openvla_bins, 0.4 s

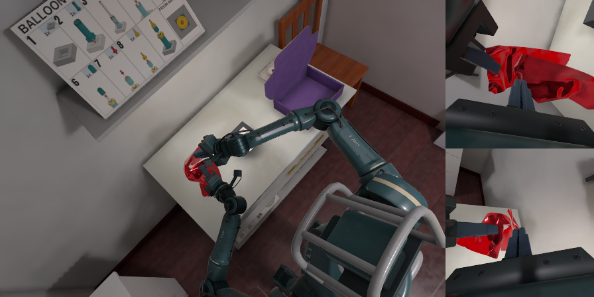R -93 22 1036, -69 16 71, -59 -69 -42, 2. L -78 78 1069, -58 -55 60, 33 52 79, 2. Base. Camera 1247, -20 -42 -88

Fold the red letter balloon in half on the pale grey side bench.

156 155 130 127 129 128 0 154 155 133 126 130 128 0 128 128 128
